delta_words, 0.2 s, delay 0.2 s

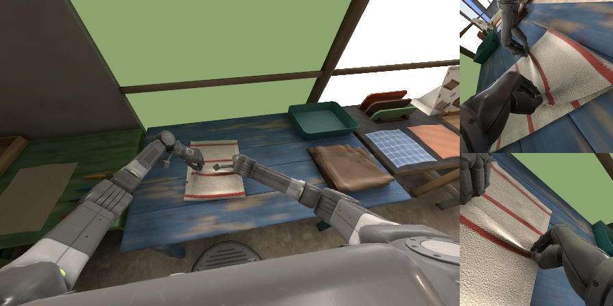R 33 675 416, -1 100 0, -4 0 100, 0, tips 15 43 123, 20 56 127, 3 57 127, -13 50 122, -28 51 109. L -169 675 429, 0 100 1, -100 0 -4, 0, tips 20 -47 122, 19 -62 127, 4 -49 122, -12 -52 122, -28 -54 109. Base. Head -8 52. Camera 1478, 0 79 62, 100 0 0

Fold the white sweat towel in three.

R right 1 down 2 away 6 tipaway 0 open 15t500488502i501504498m502504498r500510500l500510500 L left 5 down 3 away 1 tipaway 0 open 18t493520503i502502499m500488503r500491500l500491500 B500500500 E499500
